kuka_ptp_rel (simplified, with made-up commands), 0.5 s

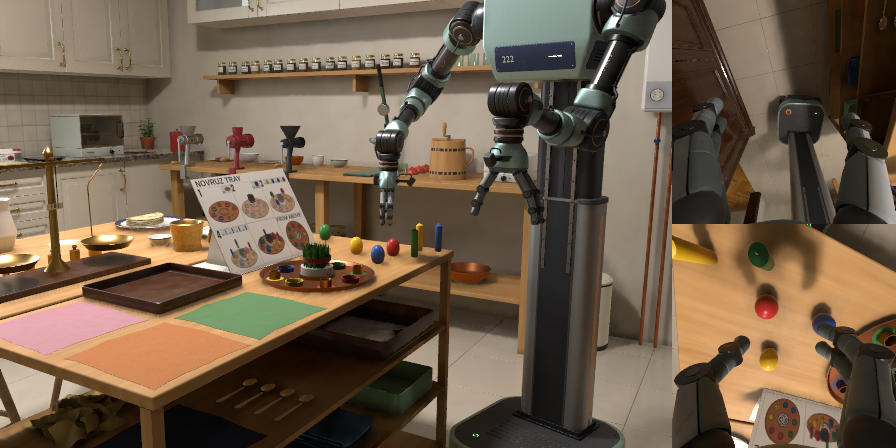R joints -43 50 111 38 -61 -20, 214 -426 888, 1 -1 -100, 78 62 0, 74, tips 0 -47 146, 12 44 147, -12 44 147. L joints 19 -10 89 -10 -108 90, 511 175 1007, 0 0 -100, 0 -100 0, 126, tips 0 75 145, 12 -74 147, -12 -74 147. Torso joints 914. Base. Camera 1692 907 1226, -68 -72 -18, -73 69 0

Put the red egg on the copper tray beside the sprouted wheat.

R: PTP_REL {A1 -1.33, A2 -5.42, A3 -5.15, A4 -2.10, A5 4.05, A6 -4.18}
R: GRIP(62.0)
R: SET_thumb({thumb_x 0.0, thumb_y 4.4, thumb_z 0.0})
R: SET_index({index_x 0.0, index_y -4.6, index_z 0.0})
R: SET_middle({middle_x 0.0, middle_y -4.7, middle_z 0.0})
L: PTP_REL {A1 0.04, A2 -0.02, A3 -0.10, A4 -0.03, A5 0.04, A6 0.01}
